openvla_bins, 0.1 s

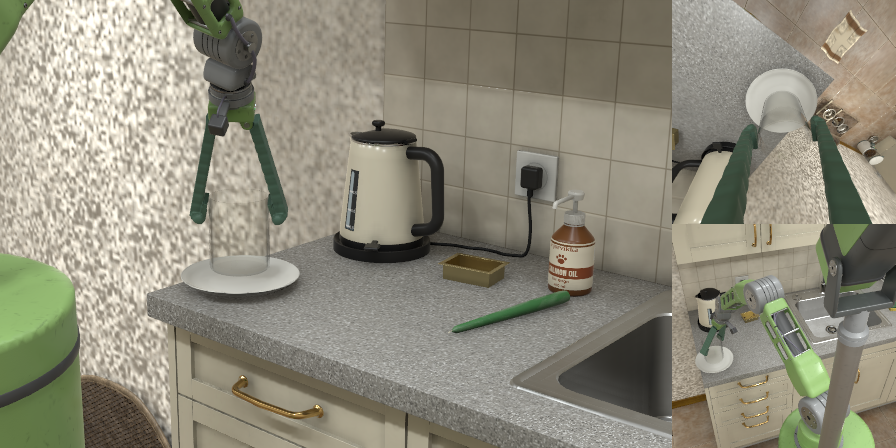R -160 -21 1759, 0 79 61, -100 -1 1, 108. Camera 593, 1 -96 -27

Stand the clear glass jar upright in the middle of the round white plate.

128 132 129 128 128 128 180
